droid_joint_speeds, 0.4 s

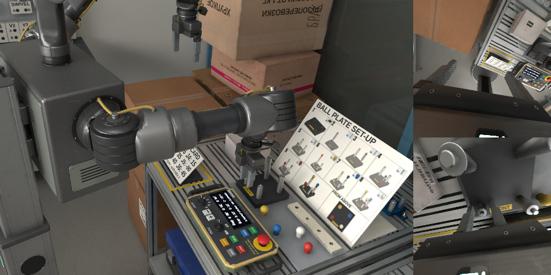R joints 93 17 -117 83 -64 5 -11, 567 -167 42, 0 0 -100, -20 -98 0, 36. L joints 130 18 -115 85 -84 38 151, 552 189 376, 0 0 -100, 0 -100 0, 110. Torso joints 714. Base. Camera -219 -889 862, 54 65 -53, 79 -61 6

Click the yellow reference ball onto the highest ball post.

[0.07, 0.02, 0.03, 0.06, -0.05, 0.04, 0.02, 0.68, 0.00, 0.00, 0.00, 0.00, 0.00, 0.00, 0.00, 0.00, 0.000, 0.000, 0.000, 0.000]
